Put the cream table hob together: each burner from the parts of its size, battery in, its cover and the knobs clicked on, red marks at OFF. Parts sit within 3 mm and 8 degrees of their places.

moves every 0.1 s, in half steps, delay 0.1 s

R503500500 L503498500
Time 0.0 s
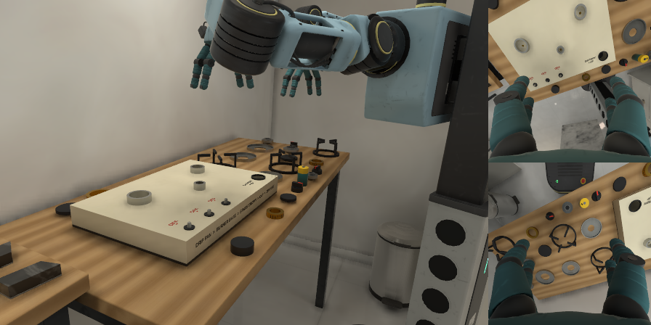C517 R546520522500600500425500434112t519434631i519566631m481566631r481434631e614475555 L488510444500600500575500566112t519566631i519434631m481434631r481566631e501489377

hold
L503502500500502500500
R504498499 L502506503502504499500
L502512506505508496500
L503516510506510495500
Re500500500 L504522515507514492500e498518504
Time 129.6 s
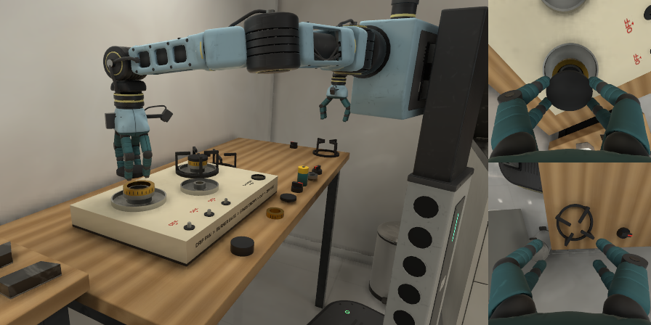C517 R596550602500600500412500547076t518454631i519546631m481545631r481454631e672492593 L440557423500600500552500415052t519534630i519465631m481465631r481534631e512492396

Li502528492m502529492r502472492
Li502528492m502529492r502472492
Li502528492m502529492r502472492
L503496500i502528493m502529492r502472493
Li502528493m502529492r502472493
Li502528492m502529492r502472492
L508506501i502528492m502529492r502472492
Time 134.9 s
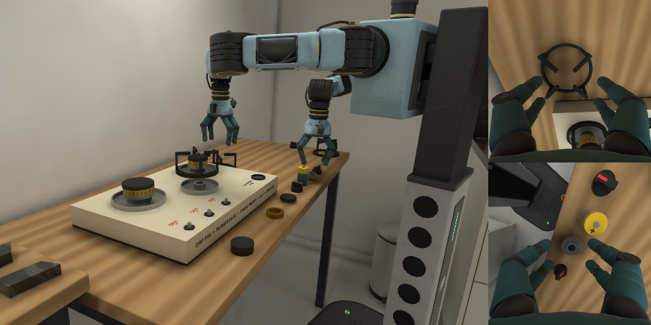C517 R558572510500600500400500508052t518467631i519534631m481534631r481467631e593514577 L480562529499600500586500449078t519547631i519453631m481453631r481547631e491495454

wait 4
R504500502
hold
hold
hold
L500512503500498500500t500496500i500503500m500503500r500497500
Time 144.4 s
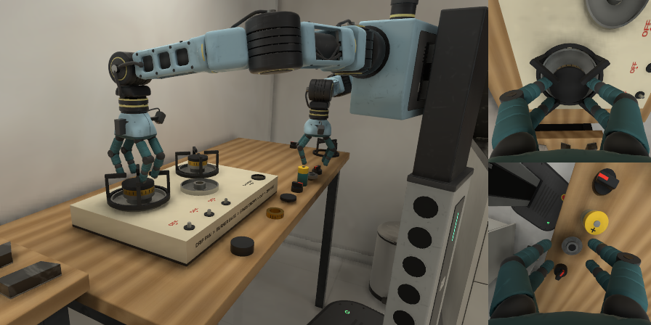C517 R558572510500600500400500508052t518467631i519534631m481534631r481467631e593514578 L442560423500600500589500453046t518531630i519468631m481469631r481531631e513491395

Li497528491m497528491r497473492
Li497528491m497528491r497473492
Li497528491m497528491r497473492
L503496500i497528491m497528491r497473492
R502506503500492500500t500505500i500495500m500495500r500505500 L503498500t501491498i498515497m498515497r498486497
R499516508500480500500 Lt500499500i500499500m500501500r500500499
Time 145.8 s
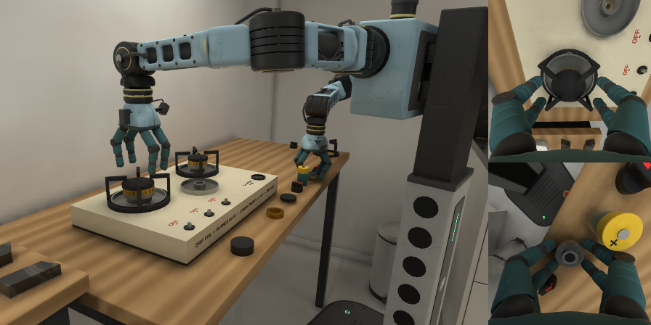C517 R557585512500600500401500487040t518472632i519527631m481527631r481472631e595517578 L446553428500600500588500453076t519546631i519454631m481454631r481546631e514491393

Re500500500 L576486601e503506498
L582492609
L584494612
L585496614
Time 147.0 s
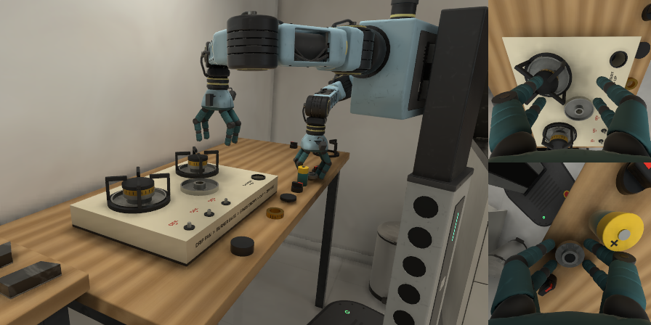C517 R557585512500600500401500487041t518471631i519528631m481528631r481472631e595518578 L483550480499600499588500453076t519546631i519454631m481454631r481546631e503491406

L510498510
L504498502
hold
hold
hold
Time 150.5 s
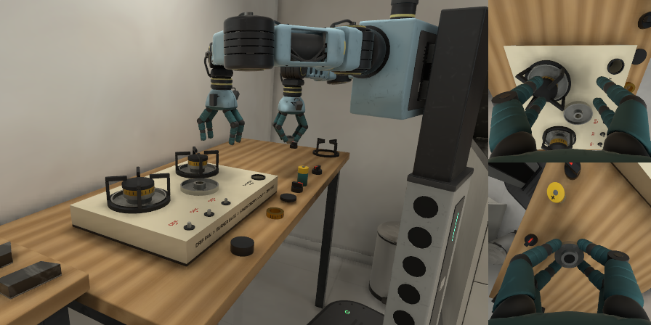C517 R534554523501600500401501484021t519481630i519518631m481519630r481480630e588502577 L484550481500600500588500453076t519546631i519454631m481454631r481546631e502491407

R427458534501496502500
R447470523
R471482515
hold
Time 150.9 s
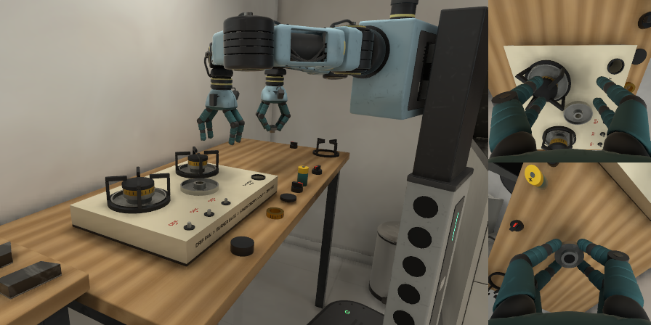C517 R523548527501600500402501482021t519481630i519518631m481519630r481480630e584498573 L484550481500600500589500453076t519546631i519454631m481454631r481546631e502491407

hold
hold
Rt499515495i501474487m501474488r501527487
hold
B500502501
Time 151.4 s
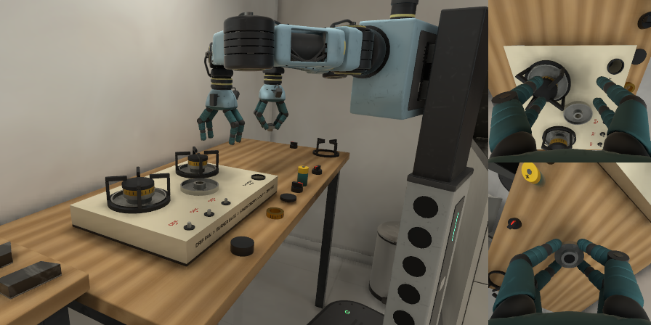C517 R522548528500600500402500482021t519481630i519518631m481519630r481480630e584498573 L484550481500600500588500453076t519546631i519454631m481454631r481546631e502491407

B500509505
B500519510
B499529515
Ri501474487m501475488r501527487 B499538520
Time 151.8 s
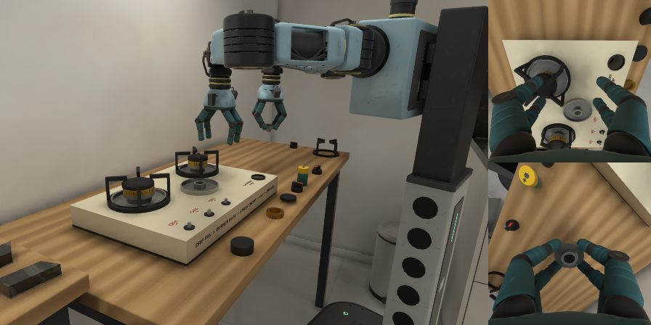C517 R518548523500600500402500480021t519481630i519518631m481519630r481480630e576498567 L481550476500600500589500455076t519546631i519454631m481454631r481546631e499491398

Ri501474487m501475488r501527487 B498545524
Ri501474487m501475488r501527487 L499500496 B498551527
Ri501474487m501475488r501527487 B498554529
Ri501474487m501475488r501527487 B498556530
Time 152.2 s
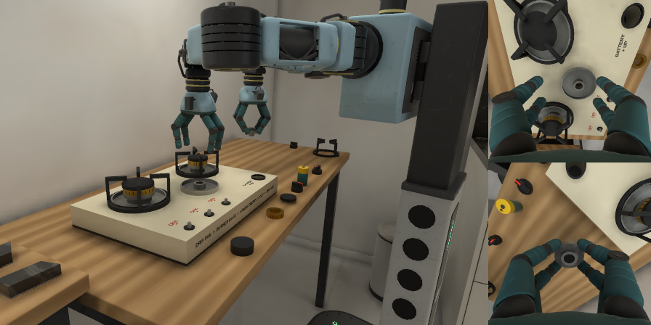C517 R502548499500600500404500473021t519481630i519518630m481519630r481480630e556498547 L468550449500600500593500462076t519546631i519454631m481454631r481546631e492491373

Ri501474487m501475488r501527487 B498556530
R503498500i501474487m501475488r501527487 B498554529
Ri502474487m502475488r502527487 B498550527
Ri502474487m502475488r502527487 B498544524
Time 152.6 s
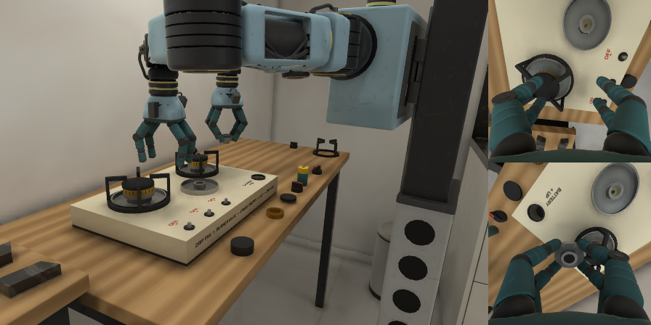C517 R484548470500600500407500464021t519481630i519518630m481519630r481480630e535498523 L455550417500600500596500471076t519546631i519454631m481454631r481546631e487491344

Ri502474487m502475488r502527487 B499538520
Ri502474487m502475488r502527487 B499530516
Ri502474487m502475488r502527487 B500520511
Ri502474487m502475488r502527487 B500510506
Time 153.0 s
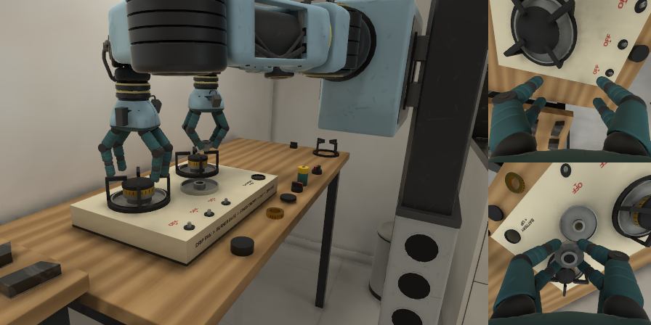C517 R475548450500600500409500459021t519481630i519518630m481519630r481480630e524498509 L449550396500600500597500476076t519546631i519454631m481454631r481546631e485491328

Ri502474487m502475488r502527487
Ri502474487m502475488r502527487
Ri502474487m502475488r502527487
Ri502474487m502475488r502527487
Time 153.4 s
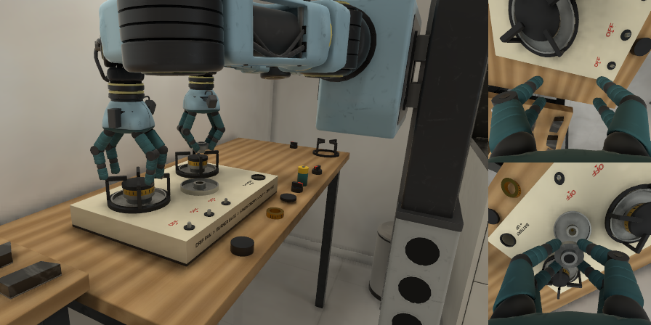C517 R475548450500600500409500458021t519481630i519518630m481519630r481480630e523498508 L449550395500600500597500477076t519546631i519454631m481454631r481546631e485491327

Ri502474487m502475488r502527487
Ri502474487m502475488r502527487
Rt499515495i502474487m502475488r502527487
Ri502474487m502475488r502527487
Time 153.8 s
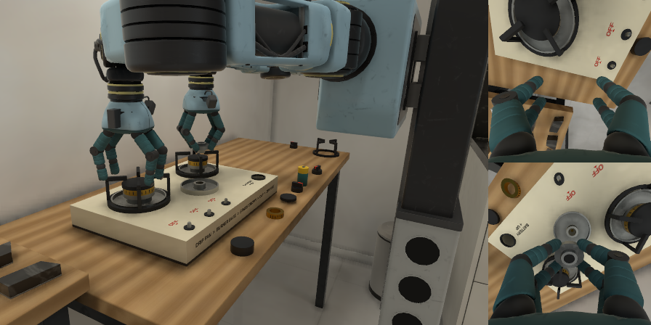C517 R474548449500600500409500458021t519481630i519518630m481519630r481480630e523498508 L449550394500600500597500477076t519546631i519454631m481454631r481546631e485491327

Ri502474488m502475488r502527487
Ri502474487m502475488r502527486
Ri502474487m502475488r502527486
Ri502474487m502475488r502527487
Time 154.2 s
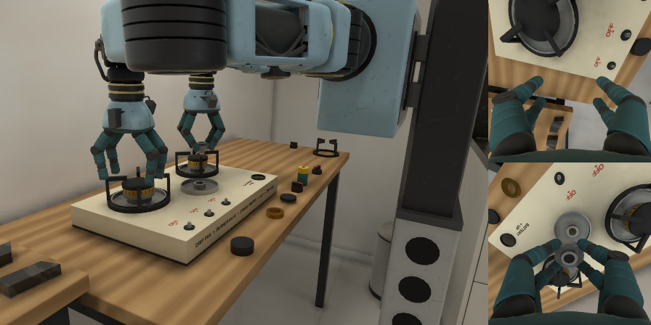C517 R474548449500600500409500458021t519481630i519518630m481519630r481480630e523498508 L449550395500600500597500477076t519546631i519454631m481454631r481546631e485491327

R503502500i502474487m502475488r502527487
R502512499i502474487m502475488r502527487
R501528494i502474487m502475488r502527487
R498548491500498500500i502474487m502475488r502527487
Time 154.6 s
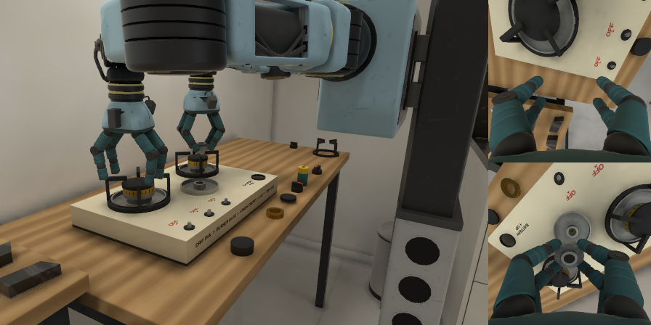C517 R474549449500600500409500458021t519481630i519518630m481519630r481480630e523499508 L449550395500600500597500477076t519546631i519454631m481454631r481546631e485491327

R497558490i502474487m502475488r502527487
R498554491i502474487m502475488r502527487
R501542494i502474487m502475488r502527487
R503524498i502474487m502475488r502527487
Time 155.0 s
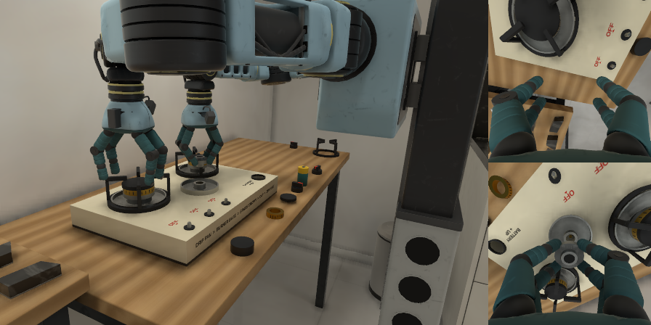C517 R473559447500600500410501457021t519481630i519518630m481519630r481480630e523504505 L449550395500600500597500477076t519546631i519454631m481454631r481546631e485491327

Ri502474487m502475488r502527487
Ri503474487m503475488r502527487
Ri503474487m503475488r503527487
Ri503474487m503475488r503527487
Ri503474487m503475488r503527487
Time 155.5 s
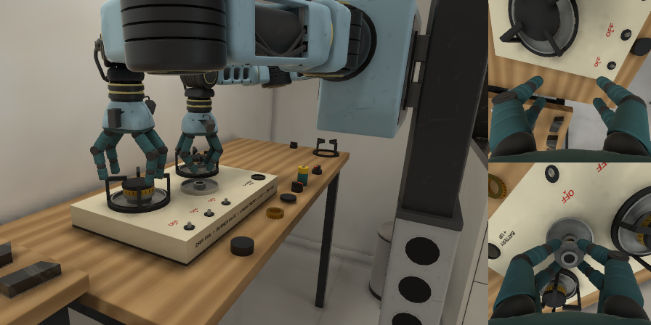C517 R474561447500600500410500457021t519481630i519518630m481519630r481480630e523504505 L449550395500600500597500477076t519546631i519454631m481454631r481546631e485491327

Ri503474487m503475488r503527487
Ri503474487m503475488r503527487
Ri503474487m503475488r503527487
Ri503474487m503475488r503527487
Ri503474487m503475488r503527487
Ri503474487m503475488r503527487
Ri503474487m503475488r503527487
Ri503474487m503475488r503527487
R502508499t498515495i503474487m503475488r503527487
R502524496i503474487m503475488r503527487
R502534496i503474487m503475488r503527487
R503534498i503474487m503475488r503527487
R503530500i503474487m503475488r503527487
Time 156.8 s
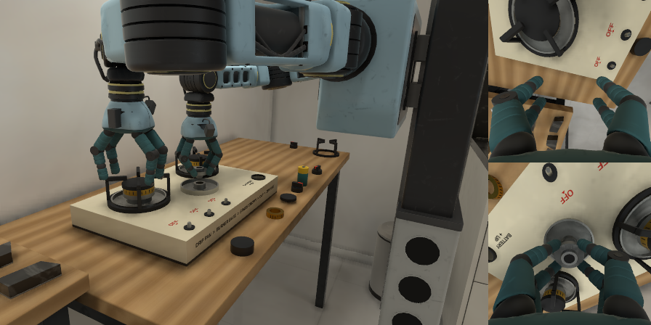C517 R473565446500600500410501457022t518481630i519518630m481519630r481480630e523507504 L449550395500600500597500477076t519546631i519454631m481454631r481546631e485491327

R504528502i503474487m503475488r503527487
R504520502i503474487m503474488r503527487
R503510500i503474487m503475488r503527487
Ri503474487m503475488r503527487
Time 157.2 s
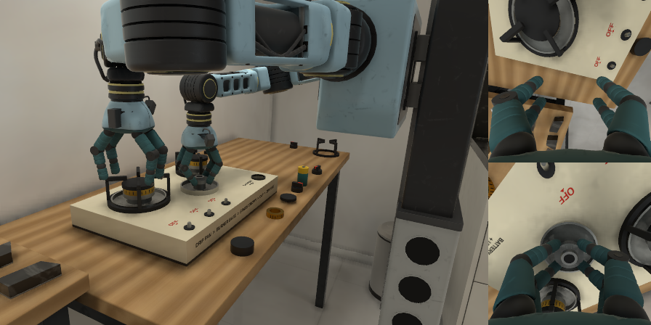C517 R474570446500600500410500457022t518481630i519518630m481519630r481480630e523508504 L449550395500600500597500477076t519546631i519454631m481454631r481546631e485491327

Ri503474487m503475488r503527487
Ri503474487m503475488r503527487
Ri503474487m503475488r503527487
Rt499511496i502481492m502482492r502520492
Rt500503499i501494498m501494498r501506498
Rt500499500i500501500m500501500r500499500
Rt500497500i500503500m500503500r500497500
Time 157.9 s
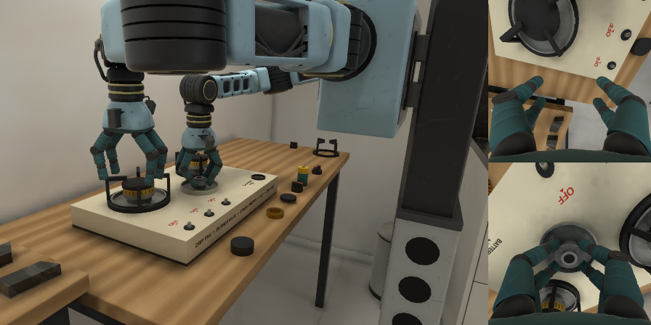C517 R473570446500600500410500457024t519479630i519520631m481520630r481478630e523508504 L449550395500600500597500477076t519546631i519454631m481454631r481546631e485491327

Rt500495500i500506500m500505500r500495500
Rt500486500i500515500m500514500r500487500
Rt500487500i500514500m500514500r500487500
Rt500493500i500509500m500508500r500493500
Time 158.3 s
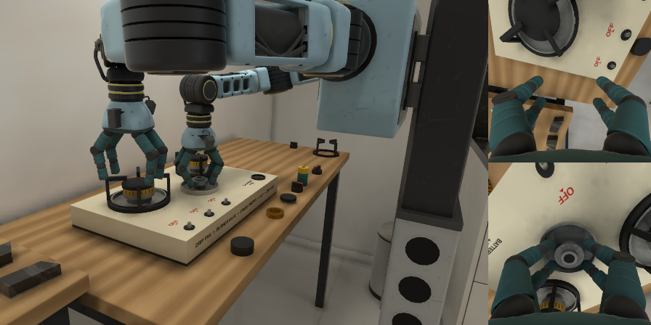C517 R473570446500600500410500457048t519467631i519531631m481531630r481468631e523508504 L449550395500600500597500477076t519546631i519454631m481454631r481546631e485491327

Ri500503500
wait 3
R503494500
R504476502
R508458501498498501500
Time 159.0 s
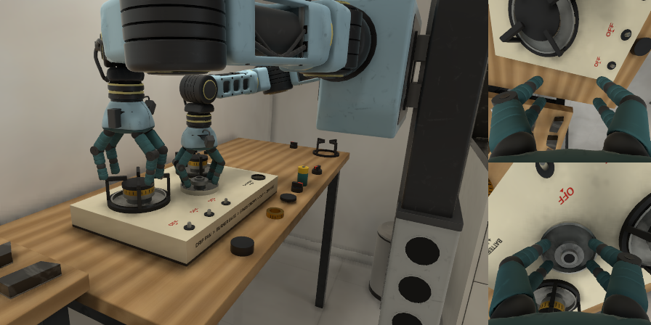C517 R473569446500600500410500457053t519466631i519534631m481534630r481466631e523508504 L449550395500600500597500477076t519546631i519454631m481454631r481546631e485491327

R524448499498494501500e498476514
R545452496500488500500e503476523
R578466490500480500500
R606484486500474500500
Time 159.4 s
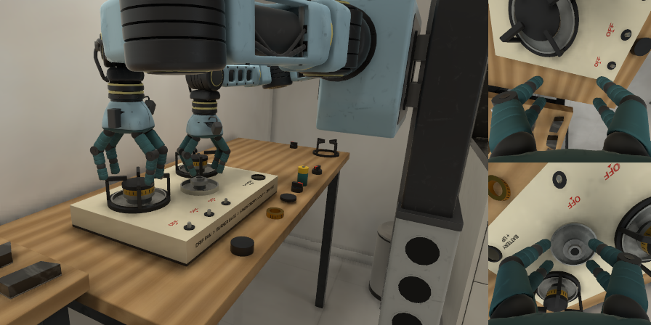C517 R480561445499600500412499452053t519466631i519534631m481534630r481466631e524504508 L449550395500600500597500477076t519546631i519454631m481454631r481546631e485491327

R626500483500470500500
R633514483502466499500
R636526483500466497500
R633532483500466497500
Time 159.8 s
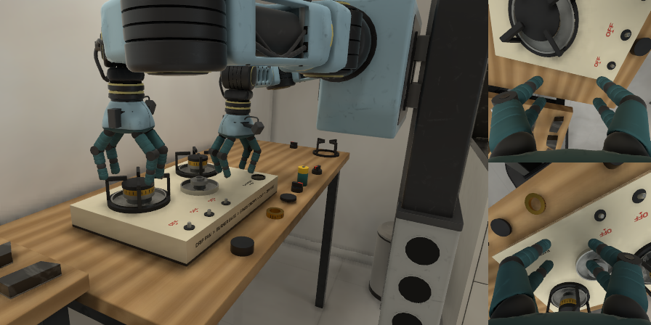C517 R501562442498600500423499436053t519466631i519534631m481534630r481466631e527507514 L449550395500600500597500477076t519546631i519454631m481454631r481546631e485491327

R622540484500470497500e512522509
R603544486499474498500e508520501
R571548491499482498500
R544546494
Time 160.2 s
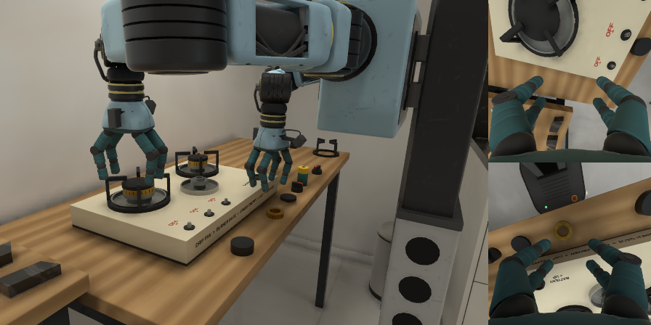C517 R519569440499600500434499425053t519466631i519534631m481534630r481466631e529510516 L449550395500600500597500477076t519546631i519454631m481454631r481546631e485491327

R522532498
hold
R504504502500498500500
hold
